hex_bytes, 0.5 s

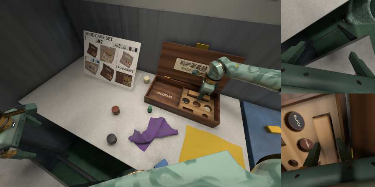R 363 507 384, 0 100 0, 42 0 91, 41. L -390 399 103, 0 100 0, 39 0 -92, 110. Base. Head -12 52. Camera 1349, 0 79 61, 100 0 0

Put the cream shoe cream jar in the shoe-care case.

9247F83C37DF82C8F0A0A800800800800800800000800800800800800
